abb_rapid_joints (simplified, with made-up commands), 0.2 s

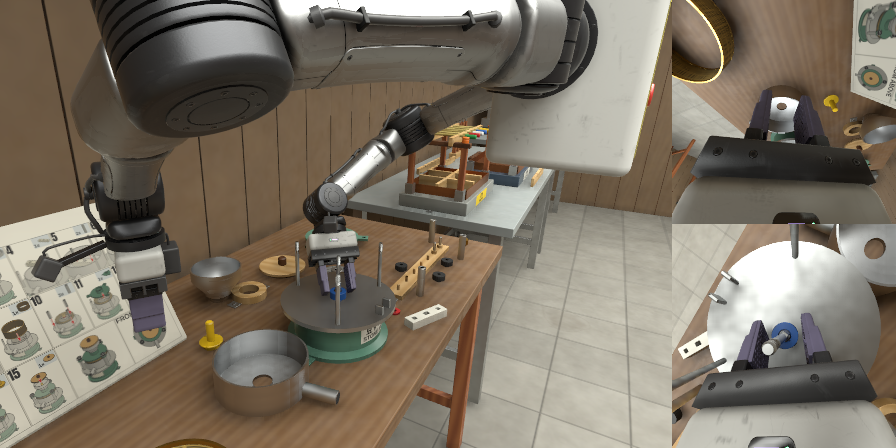R joints 63 5 -106 83 104 -50 109, 336 140 103, -47 44 -77, 69 73 0, 41. L joints 93 76 -122 103 84 -61 87, 423 484 189, 0 0 -100, 85 -52 0, 30. Torso joints 434. Base. Camera -71 789 505, 50 -79 -34, -84 -54 1
T_ROB_R: MoveAbsJ [63.5,5.0,-106.1,83.5,104.3,-49.8,109.4], v10, fine, tool0;
T_ROB_R: g_MoveTo 40.7;
T_ROB_L: MoveAbsJ [92.6,75.9,-121.8,102.6,83.8,-61.2,86.7], v10, fine, tool0;
T_ROB_L: g_MoveTo 30.0;
Set_torso [434.1];
Set_base [0.0,0.0,0.0];

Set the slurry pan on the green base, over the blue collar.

T_ROB_R: MoveAbsJ [64.8,5.4,-105.6,85.4,104.3,-50.2,111.0], v40, fine, tool0;
T_ROB_L: MoveAbsJ [92.6,75.9,-121.8,102.7,83.8,-61.2,86.9], v10, fine, tool0;
Set_base [-0.1,0.0,0.0];
